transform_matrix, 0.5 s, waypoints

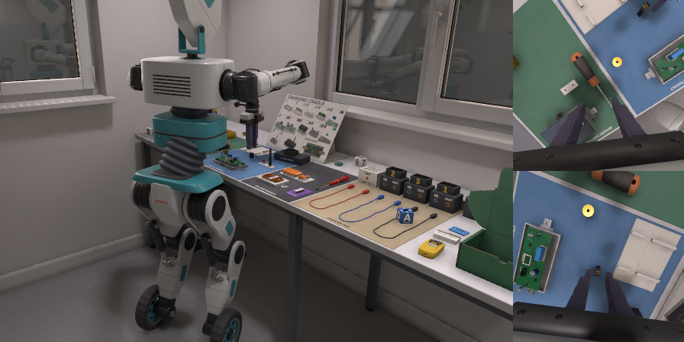R 450 -72 60, 0 -1 -100, 98 -22 0, 30. L 433 172 97, 0 0 -100, -78 -62 0, 57. Base. Camera -1330 -955 614, 85 41 -32, 44 -90 2
right matrix: 0.215 0.977 -0.002 0.450 0.977 -0.215 -0.006 -0.072 -0.006 0.000 -1.000 0.060; gripper: 0.030
left matrix: 0.622 -0.783 0.000 0.433 -0.783 -0.622 0.001 0.172 0.000 -0.001 -1.000 0.097; gripper: 0.057
base: 0.000 0.000 0.000

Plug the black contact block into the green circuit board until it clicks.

right matrix: 0.249 0.968 -0.001 0.447 0.968 -0.249 -0.003 -0.072 -0.003 0.000 -1.000 0.026
left matrix: 0.623 -0.782 0.002 0.433 -0.782 -0.623 0.000 0.174 0.001 -0.002 -1.000 0.097
